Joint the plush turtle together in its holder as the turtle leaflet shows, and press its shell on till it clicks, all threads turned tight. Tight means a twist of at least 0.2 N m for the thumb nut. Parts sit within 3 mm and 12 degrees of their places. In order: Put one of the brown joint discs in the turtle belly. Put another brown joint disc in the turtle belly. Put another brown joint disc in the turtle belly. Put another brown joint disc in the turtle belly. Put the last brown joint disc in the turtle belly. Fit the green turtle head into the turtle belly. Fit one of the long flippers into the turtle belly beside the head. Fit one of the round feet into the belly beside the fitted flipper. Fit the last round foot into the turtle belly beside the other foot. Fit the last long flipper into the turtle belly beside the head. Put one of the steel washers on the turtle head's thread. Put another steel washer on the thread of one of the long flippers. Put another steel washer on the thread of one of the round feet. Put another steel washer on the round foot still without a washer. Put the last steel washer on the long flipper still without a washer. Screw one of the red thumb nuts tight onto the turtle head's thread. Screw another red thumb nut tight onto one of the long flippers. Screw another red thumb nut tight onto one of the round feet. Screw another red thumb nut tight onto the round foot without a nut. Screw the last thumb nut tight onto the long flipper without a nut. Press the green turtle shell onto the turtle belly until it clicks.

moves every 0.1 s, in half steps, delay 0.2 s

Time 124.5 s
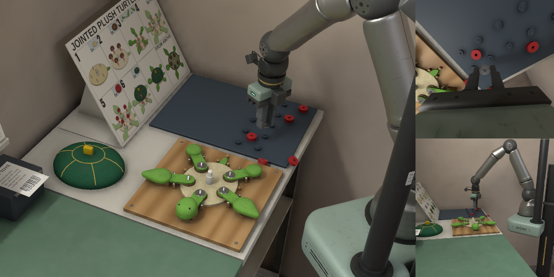C537 R556761610501600500576499566024e597641557

R422488424498470501500
R422486424500470500500
R423486425500470500500
R422486424498470501500
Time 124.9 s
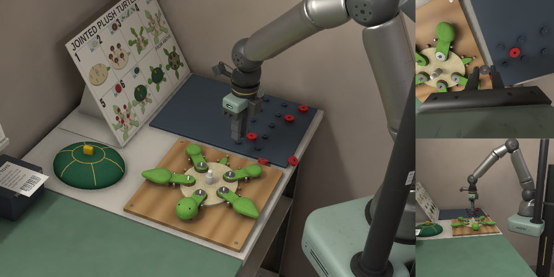C537 R539758593501600500558500581024e593641550

R422488424498470501500
R424492423500470500500
R428500428500472500500
R450522450501476502500
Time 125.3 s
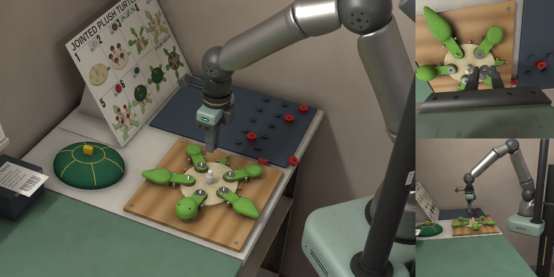C537 R519755574501600500535500594024e587644546

R474542475499482503500
R490532491
R497510499500498500500
hold
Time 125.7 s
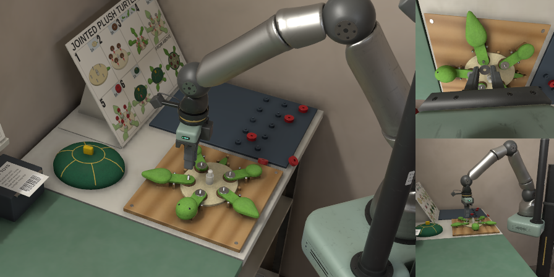C537 R512761566500600500523500597024e581648545

R501500502
hold
hold
R500518500
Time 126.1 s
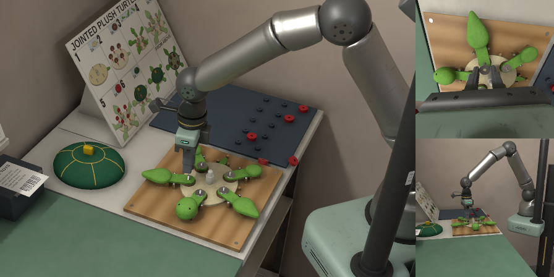C537 R512761567501600500522500597024e580648545

R500532500
R500532500
R502522499
R502512499
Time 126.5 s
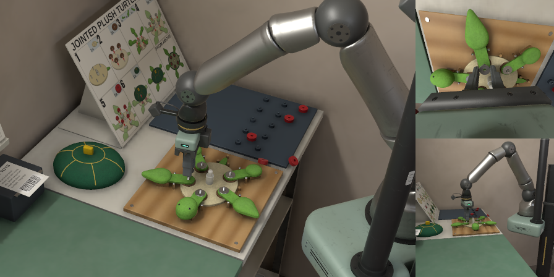C537 R512766567501600500522500597024e578649545

R500504500
hold
hold
R500508500
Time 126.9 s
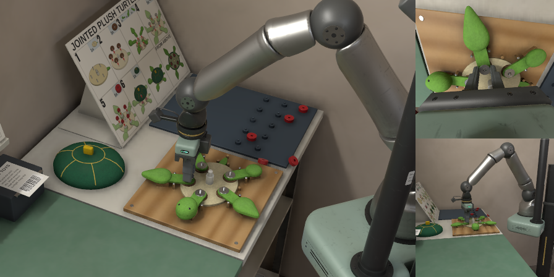C537 R512768566500600500522500597024e577650546

R500514500500500500510
R500510500500500500509
hold
R500500500
hold
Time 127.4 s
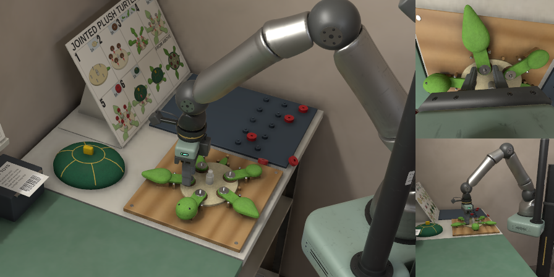C537 R512770566500600500522500597033e576651546

hold
R500474500500502500507e512490492
R503448503500504500500e528480488
R520440521500518500500
R539448545502534499500
